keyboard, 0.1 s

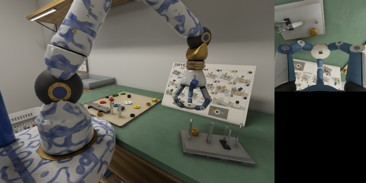R 207 201 460, 0 100 2, -62 -1 78, 46, tips 0 -31 133, 27 15 132, -27 15 132. Base. Camera 320, 0 29 96, 100 0 0

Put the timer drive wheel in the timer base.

> d12 r4 s22 e1 x15
